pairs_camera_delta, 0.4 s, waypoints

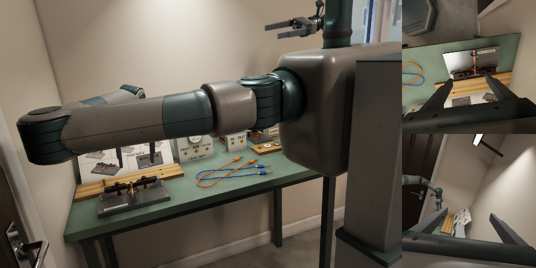R 316 -447 1166, -98 21 -8, -18 -55 81, 128. L -234 99 976, -7 82 56, -94 13 -31, 100. Base. Camera 546, -10 -94 -32

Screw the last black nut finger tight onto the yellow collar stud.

R: position x=+0 y=+0 z=+1 | L: position x=+0 y=+7 z=-41 rotation rx=+9.7 ry=-20.1 rz=+2.2 | base forward=+0 left=+0 turn_left=+0.0
